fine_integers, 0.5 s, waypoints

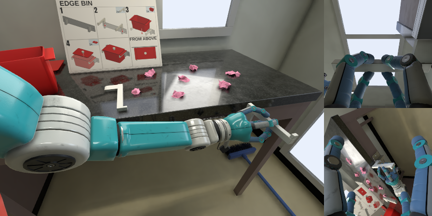R 524 -225 1009, 42 45 -79, -83 54 -14, 126, tips 0 -73 123, 72 0 123, 0 72 123, -72 0 123. L 558 -10 852, 73 -68 3, 50 51 -70, 22, tips 0 17 122, 17 0 123, 0 -18 122, -18 0 123. Base. Head 36 37. Camera 146 51 1127, 65 47 -60, 59 -81 0
52408,-22539,100936,-12426,21670,2484,12610,0,-7257,12321,7240,0,12327,0,7239,12327,-7241,0,12326,55831,-973,85201,-281,16707,-11927,2198,0,1689,12191,1745,0,12267,0,-1849,12236,-1813,0,12266,0,0,0,6283,6466

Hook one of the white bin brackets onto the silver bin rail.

52443,-22536,100912,-12426,21672,2487,12610,0,-7253,12323,7235,0,12329,0,7235,12329,-7235,0,12329,55894,-961,84542,-264,16786,-11894,729,0,-702,10689,-1856,0,9368,-50,1650,9488,1856,0,9485,0,0,-2,6279,6467
